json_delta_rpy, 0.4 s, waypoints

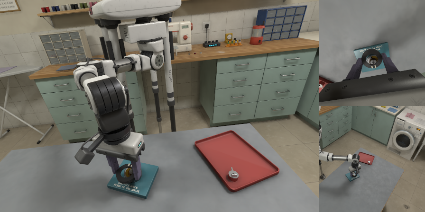R 766 -310 914, 0 -1 -100, -70 -71 1, 56. Camera 1094 -327 1275, -81 32 -49, 42 90 -10

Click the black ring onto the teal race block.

{"arm": {"position": {"x": -16.9, "y": 16.9, "z": -10.5}, "rotation": {"roll": 0.1, "pitch": 0.1, "yaw": 0.3}, "grip": 0.42}}
